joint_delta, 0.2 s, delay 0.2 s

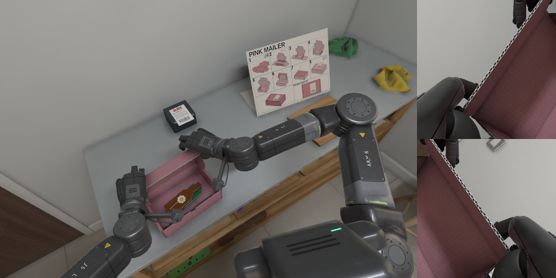R joints 122 47 -105 121 35 -55 69, 585 -105 944, 52 2 -85, 76 44 48, 51, tips 13 11 125, 23 77 125, 6 76 125, -10 40 66, -22 39 59. L joints 137 40 -122 121 33 -49 82, 586 95 943, 52 -2 -85, -76 44 -48, 40, tips 12 -20 124, 24 -75 125, 6 -75 125, -10 -41 65, -21 -39 59. Torso joints 152. Base. Camera 176 82 1561, 53 -33 -78, -61 -79 -8

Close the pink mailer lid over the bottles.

R412542501598245452602496t507505500i500500500m500500500r500500500l500500500 L411550514597246401596511t506508501i500499500m500499500r501501501l500500500 T501 B500500500
